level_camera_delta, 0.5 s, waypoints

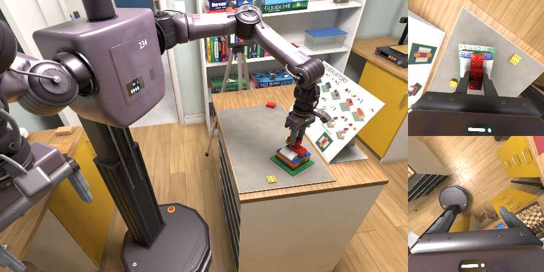R -252 309 194, 0 100 0, -44 0 -90, 110. L 319 611 716, 0 100 0, -85 0 -53, 31. Base. Camera 1557, -5 62 78, 100 8 0

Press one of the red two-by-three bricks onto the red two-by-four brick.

R500500500500500500500 L501506501500500500486 B500500500
